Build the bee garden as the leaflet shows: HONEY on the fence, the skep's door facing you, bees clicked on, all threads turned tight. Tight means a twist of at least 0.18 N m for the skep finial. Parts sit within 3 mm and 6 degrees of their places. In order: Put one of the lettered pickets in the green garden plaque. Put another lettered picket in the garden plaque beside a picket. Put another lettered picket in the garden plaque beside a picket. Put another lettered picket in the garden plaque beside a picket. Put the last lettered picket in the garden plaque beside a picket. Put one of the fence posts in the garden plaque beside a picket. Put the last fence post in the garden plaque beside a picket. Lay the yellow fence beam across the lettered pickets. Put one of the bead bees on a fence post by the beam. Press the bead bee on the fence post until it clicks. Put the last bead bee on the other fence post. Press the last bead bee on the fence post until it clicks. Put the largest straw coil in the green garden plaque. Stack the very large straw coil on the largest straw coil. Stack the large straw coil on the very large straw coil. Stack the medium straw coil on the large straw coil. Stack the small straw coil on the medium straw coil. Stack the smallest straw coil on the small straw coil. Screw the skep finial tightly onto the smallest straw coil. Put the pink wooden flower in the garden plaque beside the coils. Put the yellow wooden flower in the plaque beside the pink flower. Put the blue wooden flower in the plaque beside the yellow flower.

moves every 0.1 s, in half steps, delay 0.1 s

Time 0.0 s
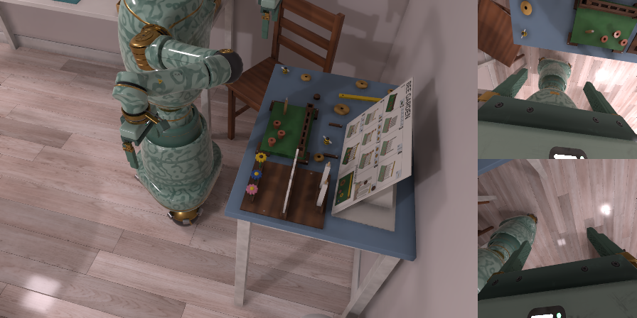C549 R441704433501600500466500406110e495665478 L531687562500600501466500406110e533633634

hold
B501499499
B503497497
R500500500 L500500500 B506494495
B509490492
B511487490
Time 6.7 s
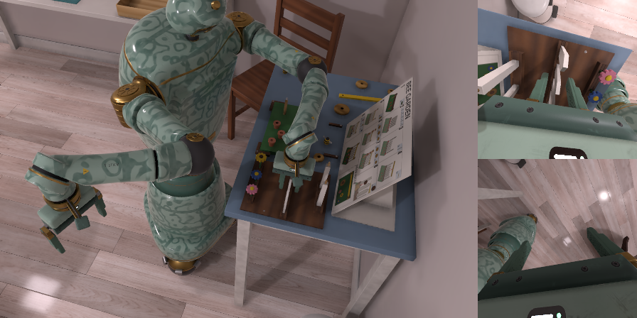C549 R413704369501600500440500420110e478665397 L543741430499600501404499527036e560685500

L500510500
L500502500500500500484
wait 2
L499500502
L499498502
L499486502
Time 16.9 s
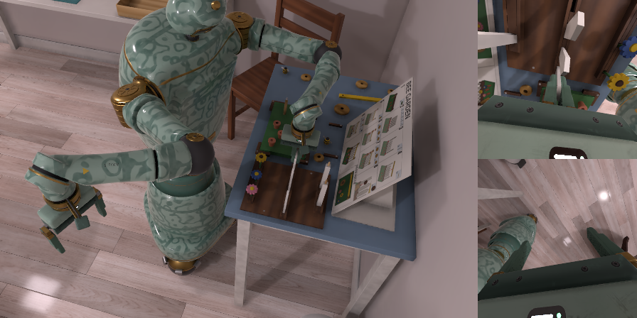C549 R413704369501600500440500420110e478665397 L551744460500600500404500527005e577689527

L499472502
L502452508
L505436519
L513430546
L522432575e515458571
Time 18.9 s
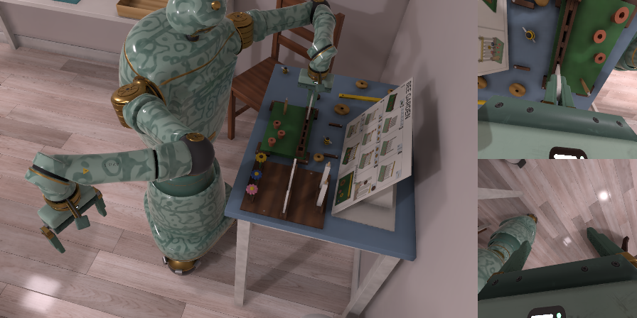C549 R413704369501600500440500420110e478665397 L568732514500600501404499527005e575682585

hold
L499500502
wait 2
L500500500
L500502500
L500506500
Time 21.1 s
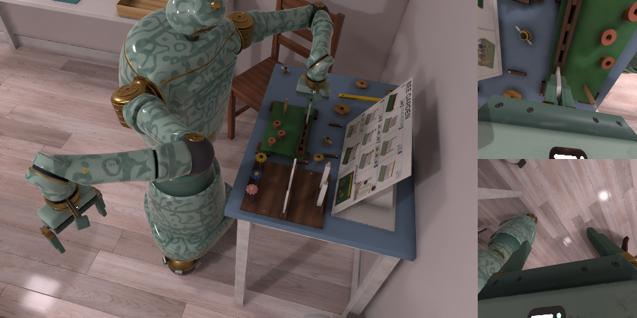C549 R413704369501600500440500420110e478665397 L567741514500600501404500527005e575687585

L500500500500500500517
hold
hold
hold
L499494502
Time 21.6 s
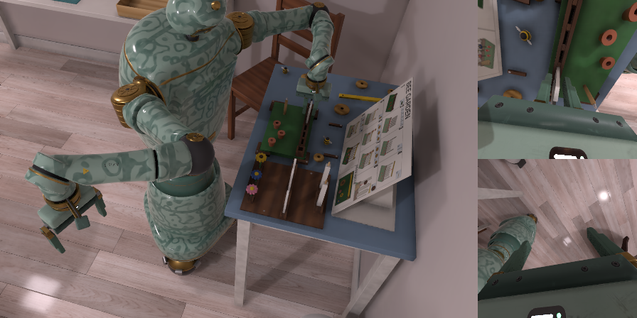C549 R413704369501600500440500420110e478665397 L568741514500600501404500527022e575687585

L499480502
L498460499
L498434495
L494422483500500500503
L487432458
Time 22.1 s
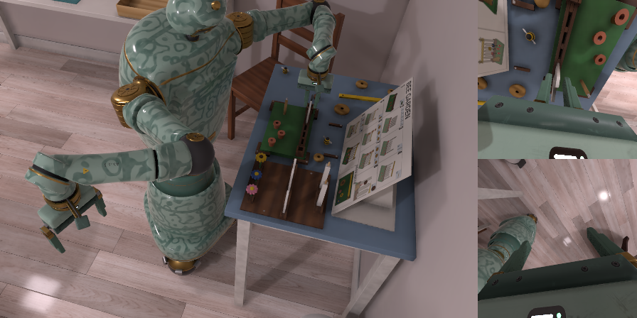C549 R413704369501600500440500420110e478665397 L567730513500600500404500527022e575683585

L480452434
L473474409
L469488395499500502505
L468492390
L468494390498500499503
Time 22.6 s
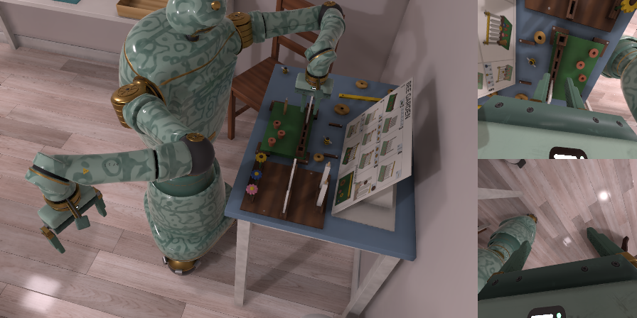C549 R413704369501600499440500420110e478666397 L561720491499600501404499527030e580674562

L467496392e491496385
L466494389e482498386
L466494389e472496390
L467496392e465498395
L468496390e457500398
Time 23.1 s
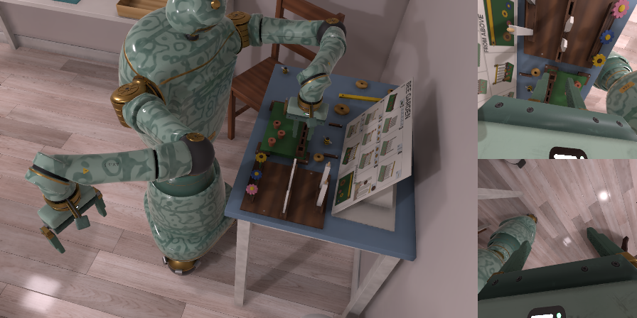C549 R413704369501600499440500420110e478665397 L552719460500600502404500527033e577671530

L468496390497500501503e449504400
L468494390e439506401
L469498393
L473506402
L478522421
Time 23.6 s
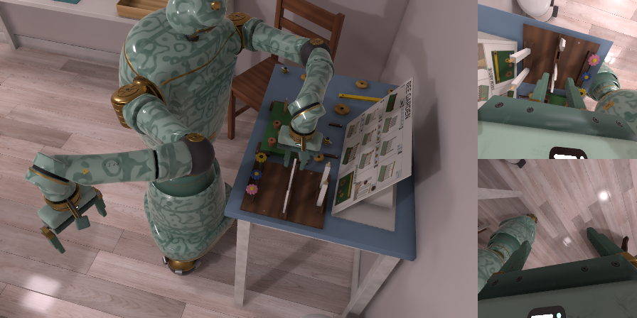C549 R413704369501600499440500420110e478666397 L543718430499600502404499527033e560671502

L486540448
L492548470
L498538487
L501522498
L500510500
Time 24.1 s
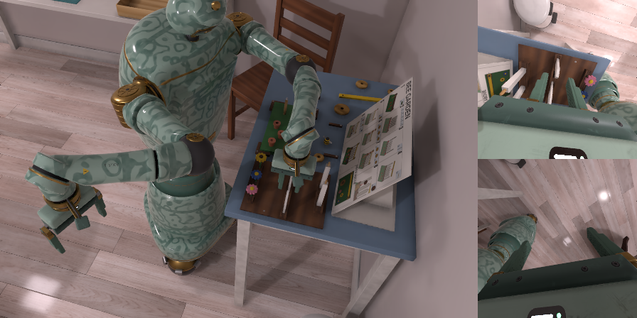C549 R413704369501600500440500420110e478665397 L540727419500600501404499527036e549678490

hold
hold
hold
L499506502
L499518502
L500534500
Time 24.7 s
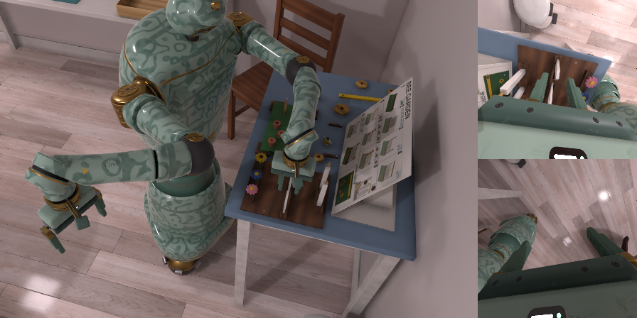C549 R413704369501600500440500420110e478665397 L540729419500600500404500527036e549679491

L500546500
L499550502
L499546502
L500532500
L500518500500500500479
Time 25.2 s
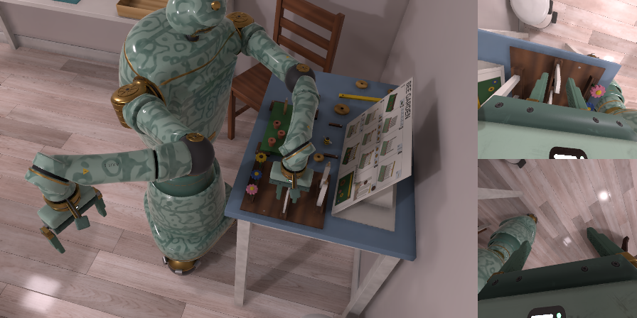C549 R413704369501600500440500420110e478665397 L540741419500600501404499527036e550686491

L499510502
L499504502498500499479
hold
hold
hold
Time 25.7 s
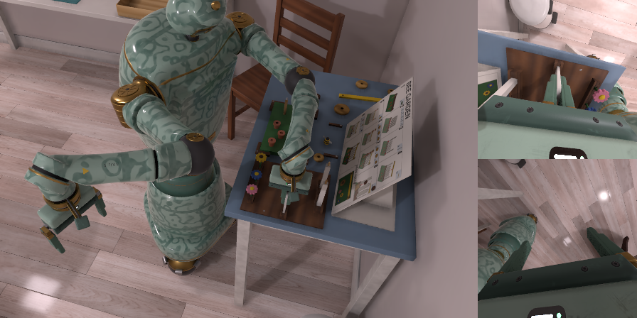C549 R413704369501600500440500420110e478665397 L540744419500600500404500527005e550688491

L500496500
L500484500
L499468502
L502448505
L503430511
L505412524502500501500
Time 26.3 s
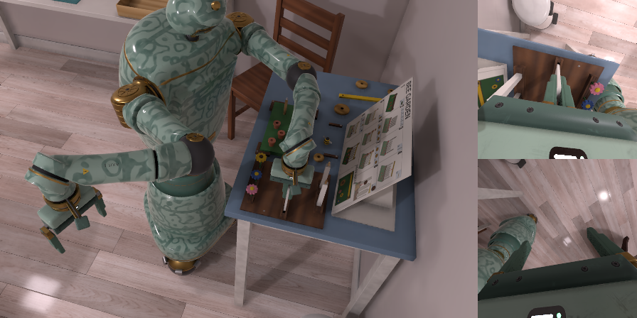C549 R413704369501600500440500420110e478665397 L541735420500600500404500527005e551684491

L510400540
L517404560
L522420579
L528446596
L531472607
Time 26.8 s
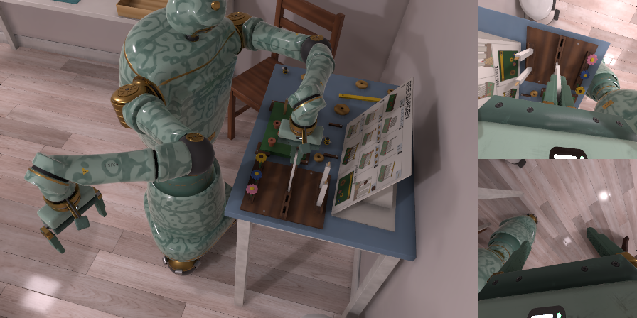C549 R413704369501600500440500420110e478665397 L545711435500600499404501527005e560669502

L533488613
L533494617
L531496616
L532496614
L534494615
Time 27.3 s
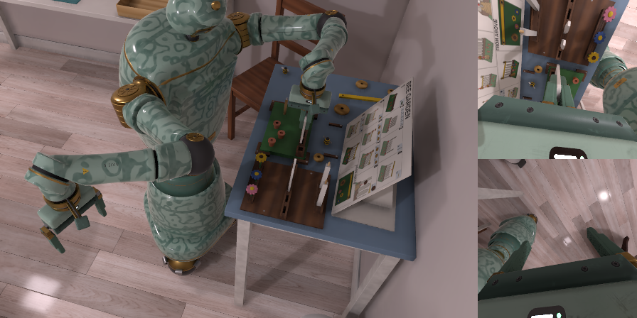C549 R413704369501600500440500420110e478665397 L554708466500600499404500527005e576665531

L534494615
L532496614
L531500612503500499500e498516609
L527516595
L519540575
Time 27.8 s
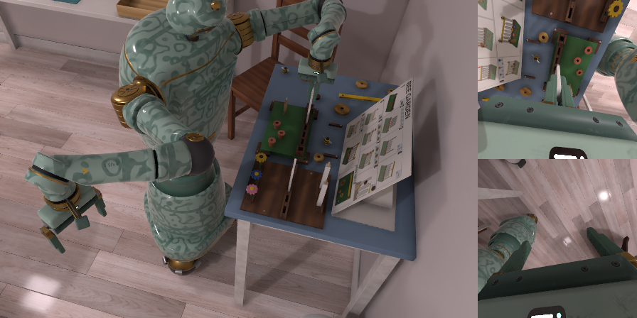C549 R413704369501600500440500420110e478665397 L563708497500600499404501527005e579667563

L511568545
L506590522
L502588508
L501572503
L497548501
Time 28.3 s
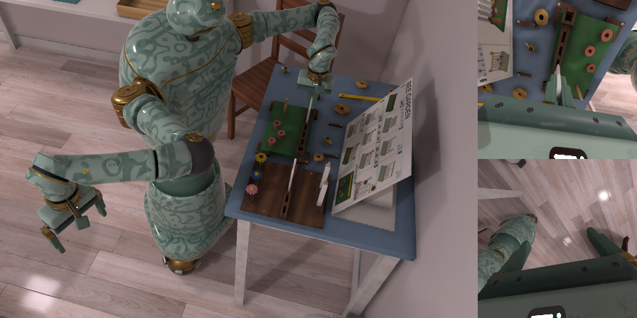C549 R413704369501600500440500420110e478665397 L565728505500600501404499527005e578679575

L497528501
L500512500
hold
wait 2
L497500501
L497502501
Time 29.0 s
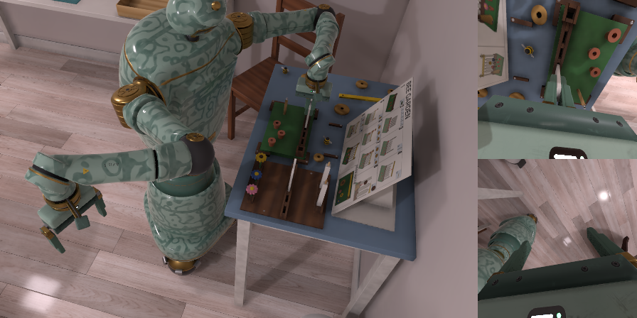C549 R413704369501600500440500420110e478665397 L565734505500600501404500527005e579684576

L500506500
L500508500
L500508500
L499508502
L499510502
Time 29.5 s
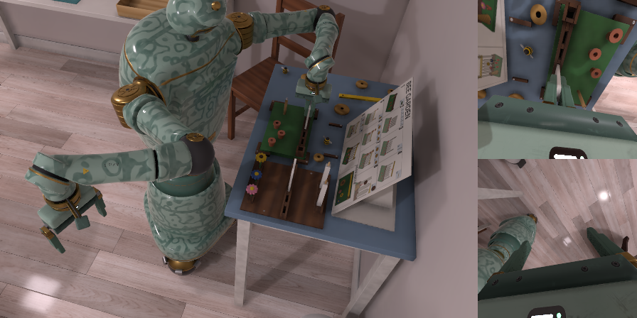C549 R413704369501600500440500420110e478665397 L565735505500600501404500527005e579685576

L500510500
L500508500
L499508502
L499510502
L500510500
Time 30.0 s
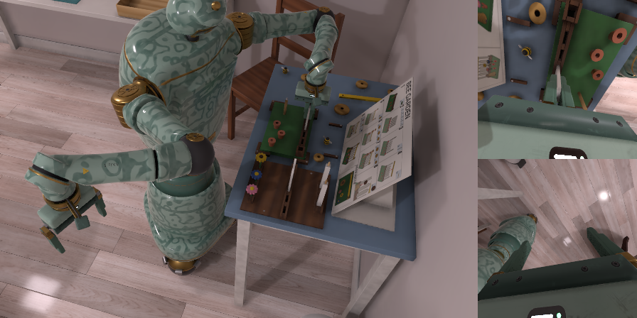C549 R413704369501600500440500420110e478665397 L565738505500600501404500527005e578686576

L500508500
L497508501
L499506502
L500502500
L500500500
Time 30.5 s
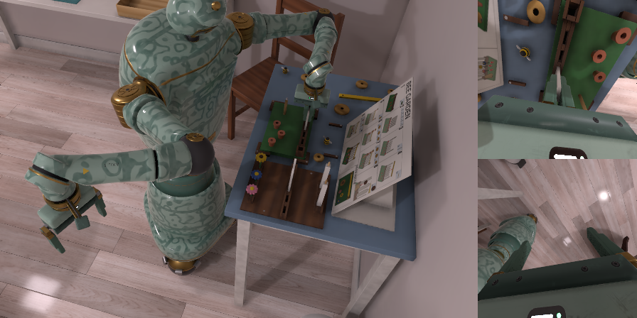C549 R413704369501600500440500420110e478665397 L565741505500600501404500527005e578688576

hold
hold
L499500502500500500517
hold
hold
hold
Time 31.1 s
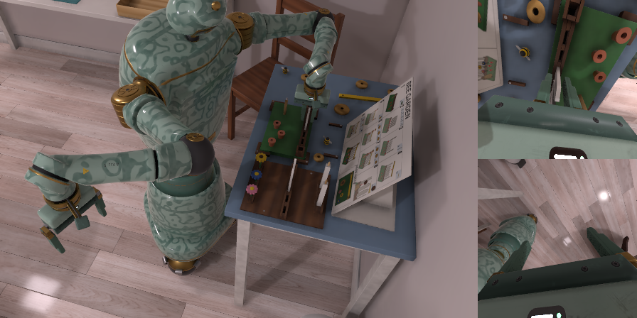C549 R413704369501600500440500420110e478665397 L565741505500600501404500527022e578688576

L500490500
L500474500
L498448496
L496422491
L491420472500500500503
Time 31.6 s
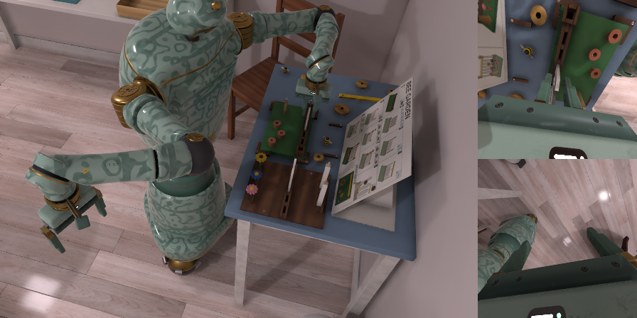C549 R413704369501600500440500420110e478665397 L565732505500600501404500527022e579684576

L481438441
L474460412502500501503
L469478393
L464488385500500500503e498488377
L462492384e488496379
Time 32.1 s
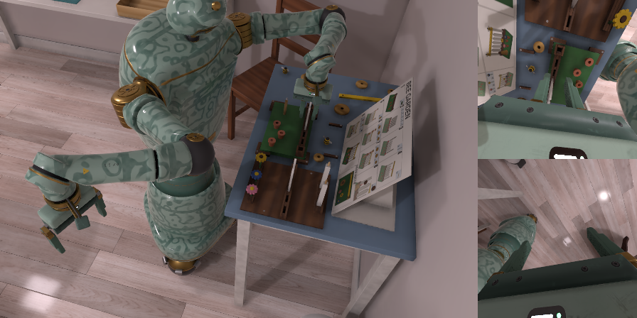C549 R413704369501600499440500420110e478666397 L559720483500600502404499527031e581673554

L463494383497500501503
L464494381
L465496386
L466502394
L473518414
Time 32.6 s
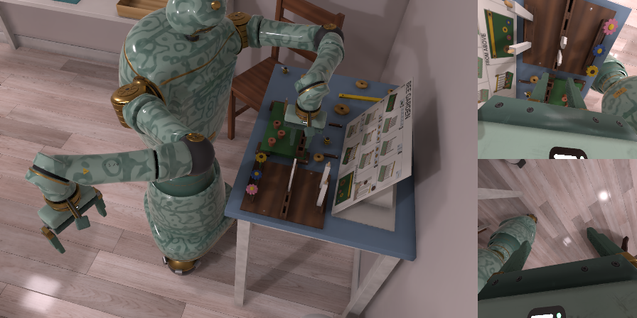C549 R413704369501600499440500420110e478665397 L549718451499600502404499527034e573671521

L482540442
L491548467497500498503
L498538487
L499522497
L499508502
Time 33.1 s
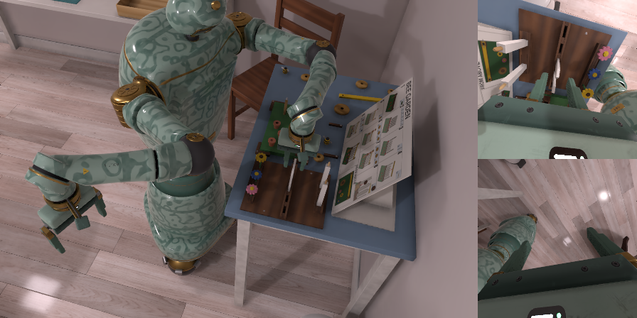C549 R413704369501600500440500420110e478665397 L546727440500600501404500527037e566677508

hold
hold
L500500500
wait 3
L499508502e502514501
L499518502
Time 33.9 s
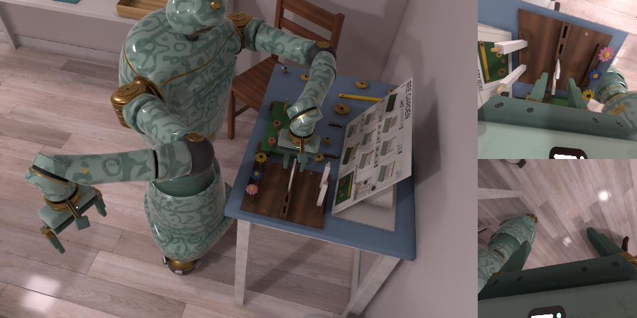C549 R413704369501600500440500420110e478665397 L546728440500600501404500527037e567678508

L500532500
L499546502
L499550502
L499546502
L499532502
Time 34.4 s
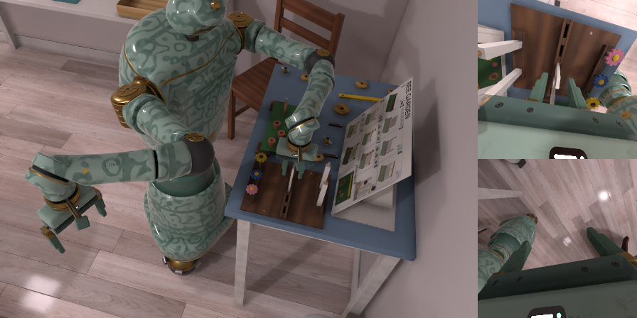C549 R413704369501600500440500420110e478665397 L546738440500600501404500527037e567685508

L500520500500500500478
L500510500
hold
hold
L499500502500500500485
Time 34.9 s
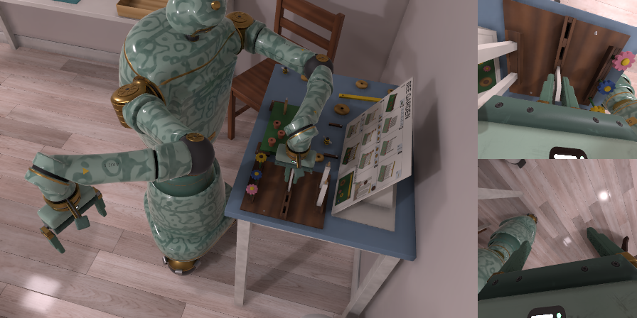C549 R413704369501600500440500420110e478665397 L546744440500600501404500527015e567689508

hold
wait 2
L499496502
L499484502
L500468500
L500446500
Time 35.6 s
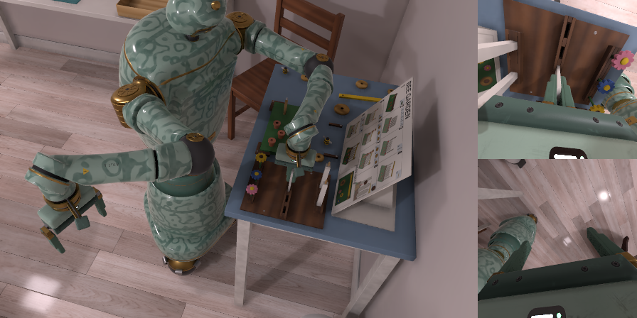C549 R413704369501600500440500420110e478665397 L546742440500600501404500527005e567688508

L500426504
L501404510
L505392516
L510400535
L517422560
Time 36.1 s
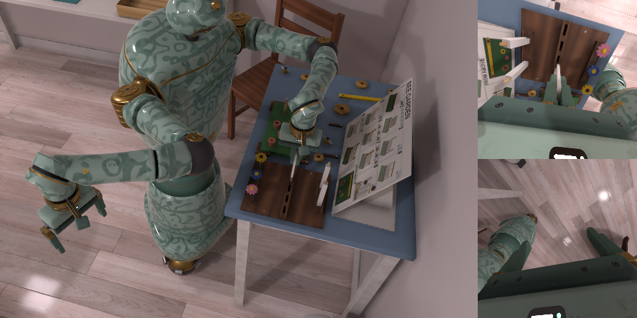C549 R413704369501600500440500420110e478665397 L546720442500600500404500527005e567673510

L527452586e535472580
L532478606e542492597
L534490615
L534494618
L534494618
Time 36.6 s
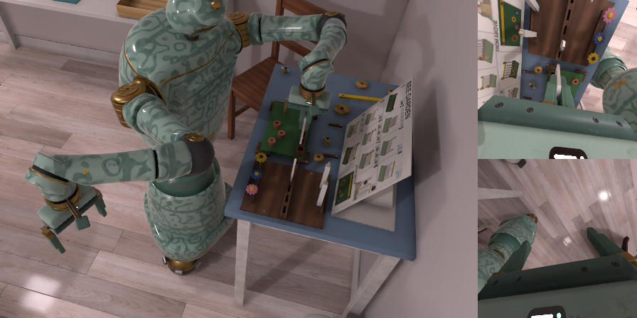C549 R413704369501600500440500420110e478665397 L554708466501600500404501527005e576665533

L535496614
L529514599
L524534580
L515566550e505556551
L507590525
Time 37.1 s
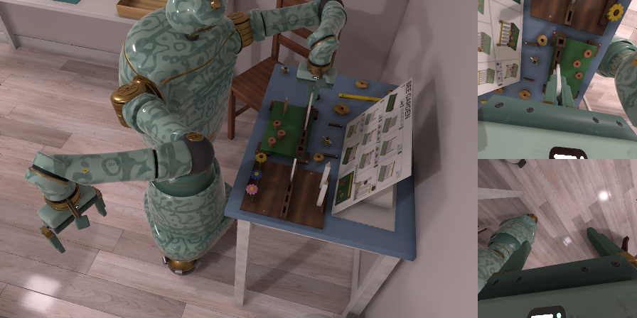C549 R413704369501600500440500420110e478665397 L562711494500600500404500527005e580668562

L501590510
L500572504
L499550502
L500530500
L498514499
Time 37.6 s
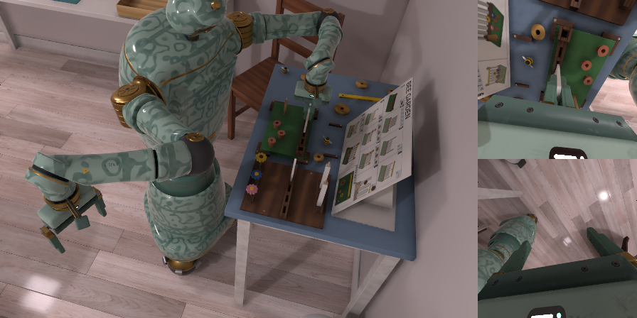C549 R413704369501600500440500420110e478665397 L563732497500600501404500527005e581683566

L497504501
hold
hold
hold
L500500500
L499504502
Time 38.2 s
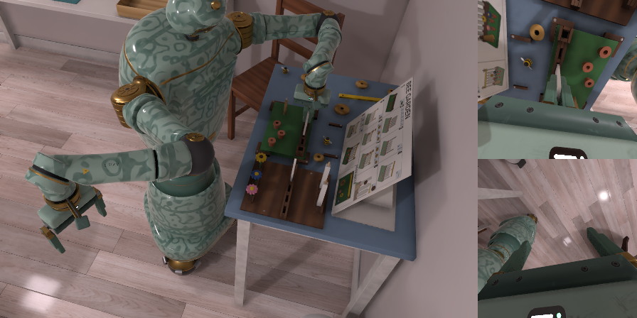C549 R413704369501600500440500420110e478665397 L563734497500600501404500527005e581684566

L499508502
L500508500
L500508500
L499508502
L499510502
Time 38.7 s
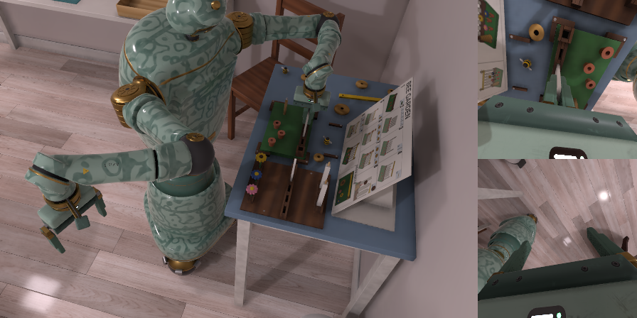C549 R413704369501600500440500420110e478665397 L563736497500600501404500527005e581685566

L499510502
L499510502
L500508500
L500508500
L499510502
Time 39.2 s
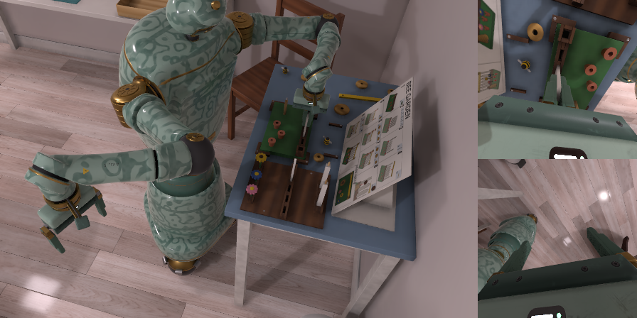C549 R413704369501600500440500420110e478665397 L563739497500600501404500527005e581687566

L497510501
L497508501
hold
hold
L499502502499500502517
hold
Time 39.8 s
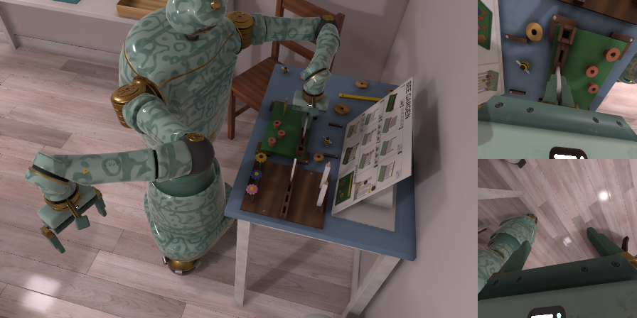C549 R413704369501600500440500420110e478665397 L563741497500600501404500527005e580689566

L500500500
hold
L498496499
L499484502
L500466500
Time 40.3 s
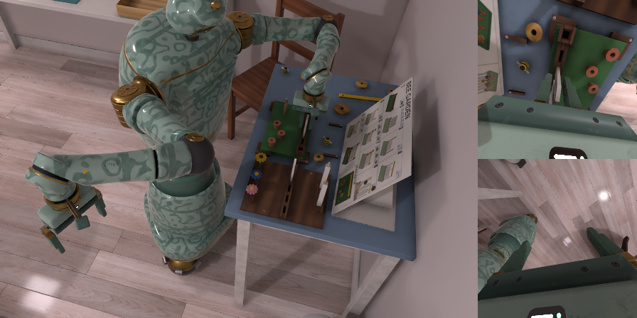C549 R413704369501600500440500420110e478665397 L563741497500600501404499527022e580689566

L498440496
L495420488501500498503
L488424464
L480442438502500501506
L471466413
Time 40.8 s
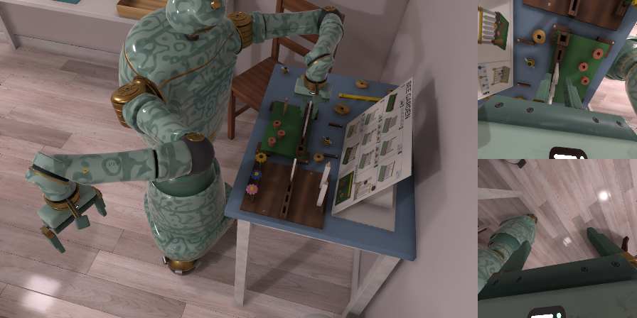C549 R413704369501600499440500420110e478665397 L562725493500600501404500527025e581678562

L467482396500500500504e493484390
L465488391e484494385
L465490391
L466498398
L471510413
